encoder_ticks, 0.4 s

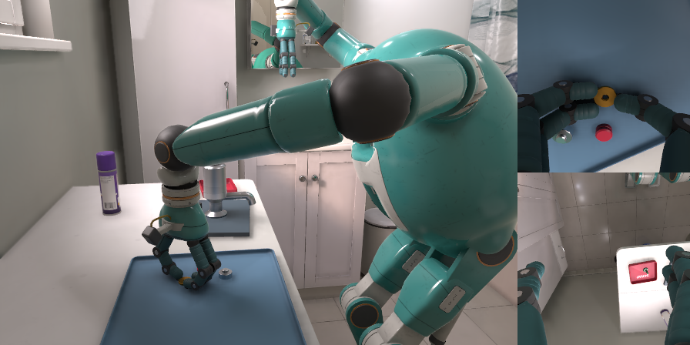R joints -57 105 122 124 -53 111 142, 275 -343 329, 0 0 -100, 0 100 0, 126, tips 0 -75 146, 12 74 147, -12 74 147. L joints 92 73 -78 92 -90 73 3, 539 306 4, 0 -1 -100, 80 -61 1, 14, tips 0 19 130, 12 -14 130, -12 -12 130. Torso joints 401. Base. Camera 469 931 374, -8 -96 -28, -100 9 0
1394,3242,3438,3464,1450,3313,3667,126,0,-75,146,12,74,147,-12,74,147,3090,2876,1158,3095,1023,2881,2084,14,0,19,130,12,-14,130,-12,-12,130,401,0,0,2048

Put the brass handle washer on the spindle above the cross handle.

1394,3242,3438,3464,1450,3313,3667,126,0,-75,146,12,74,147,-12,74,147,3109,2884,1168,3113,1033,2905,2112,0,0,15,128,12,-12,130,-12,-11,130,401,0,0,2048
